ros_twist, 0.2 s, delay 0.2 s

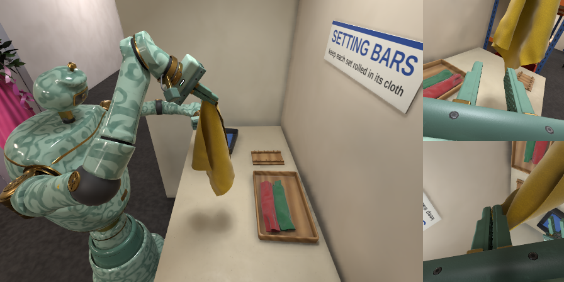R 577 -70 553, 69 31 -65, -65 -13 -75, 2. L 546 160 298, 42 -91 -3, -91 -42 5, 31. Base. Camera 616 -607 786, -8 82 -57, 100 5 -5

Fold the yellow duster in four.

right_twist: {linear: {x: -0.010, y: -0.003, z: -0.019}, angular: {x: 0.26, y: 0.42, z: -0.37}}
right_gripper: {position: 0.000}
left_twist: {linear: {x: 0.000, y: 0.000, z: 0.000}, angular: {x: 0.00, y: 0.00, z: 0.00}}
left_gripper: {position: 0.031}
cmd_vel: {linear: {x: 0.000, y: 0.000}, angular: {z: 0.00}}
